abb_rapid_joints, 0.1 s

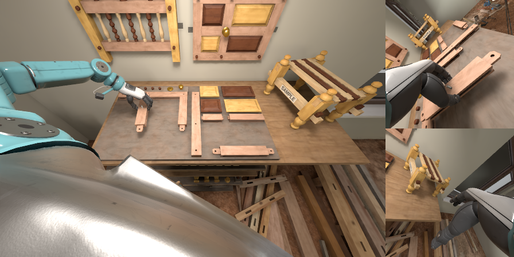R joints 73 90 -63 121 61 -57 45, 471 -423 286, 21 -2 -98, 97 -10 21, 96, tips 15 -12 123, 21 106 124, 4 106 125. L joints 38 88 -58 88 130 -51 -78, 378 481 96, 0 0 -100, -57 82 0, 39, tips 14 -21 124, 20 -74 125, 4 -75 125. Torso joints 383. Base. Head 30 55. Camera 107 36 569, 50 28 -82, 49 -87 0
T_ROB_R: MoveAbsJ [73.3,90.0,-62.6,120.9,60.8,-57.3,45.0], vmax, fine, tool0;
T_ROB_R: g_MoveTo 96.0;
T_ROB_R: Set_thumb [15.0,-12.0,123.1];
T_ROB_R: Set_index [21.2,105.7,124.2];
T_ROB_R: Set_middle [4.1,106.3,125.3];
T_ROB_L: MoveAbsJ [38.5,88.5,-58.2,87.6,129.8,-51.0,-78.1], vmax, fine, tool0;
T_ROB_L: g_MoveTo 38.8;
T_ROB_L: Set_thumb [14.2,-20.8,124.0];
T_ROB_L: Set_index [20.1,-74.3,125.2];
T_ROB_L: Set_middle [3.8,-74.8,125.1];
Set_torso [383.2];
Set_base [0.0,0.0,0.0];
Set_head [29.5,55.1];

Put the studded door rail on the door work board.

T_ROB_R: MoveAbsJ [73.3,90.0,-62.6,120.9,60.9,-57.3,45.0], vmax, fine, tool0;
T_ROB_R: Set_index [21.2,105.6,124.3];
T_ROB_L: MoveAbsJ [37.1,86.3,-58.6,80.2,133.3,-56.3,-89.3], vmax, fine, tool0;
T_ROB_L: g_MoveTo 23.8;
T_ROB_L: Set_thumb [16.5,-51.7,114.1];
T_ROB_L: Set_index [19.9,-52.4,119.2];
T_ROB_L: Set_middle [4.2,-63.2,121.9];
Set_base [-0.2,0.2,0.0];
